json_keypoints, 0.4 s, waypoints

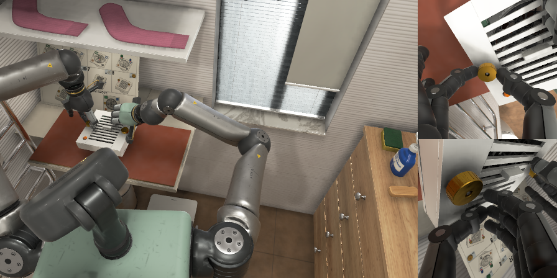R 574 133 127, 47 64 -61, -31 76 57, 0, tips 0 -8 144, 23 4 147, 0 6 147, -23 1 146. L 548 235 124, 1 0 -100, -66 -75 -1, 21, tips 0 20 145, 23 -78 145, 0 -19 147, -23 -79 144. Base. Camera -184 -181 944, 63 -1 -77, 2 -100 2
{"right": {"points": [518.1, 55.6, 199.4, 577.5, 125.0, 121.0, 571.3, 140.3, 132.4], "thumb": [0.0, -8.3, 144.0], "index": [23.0, 4.2, 146.8], "middle": [0.0, 6.1, 147.2], "ring": [-23.0, 1.1, 145.8]}, "left": {"points": [547.0, 234.2, 244.0, 534.2, 219.1, 123.9, 561.4, 249.9, 124.1], "thumb": [0.0, 19.9, 145.2], "index": [23.0, -77.8, 144.6], "middle": [0.0, -18.9, 147.1], "ring": [-23.0, -79.3, 144.5]}, "base": [0.0, 0.0, 0.000]}

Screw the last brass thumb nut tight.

{"right": {"points": [518.1, 56.9, 194.4, 577.5, 125.6, 115.4, 571.4, 141.0, 126.6], "thumb": [0.0, -5.9, 143.3], "index": [23.0, 1.9, 145.6], "middle": [0.0, 1.9, 145.5], "ring": [-23.0, 1.9, 145.6]}, "left": {"points": [548.0, 234.0, 244.1, 544.9, 211.5, 123.9, 552.0, 257.8, 124.2], "thumb": [0.0, 23.7, 145.2], "index": [23.0, -79.8, 143.6], "middle": [0.0, -22.7, 147.2], "ring": [-23.0, -80.6, 143.5]}, "base": [0.1, -0.1, 0.000]}
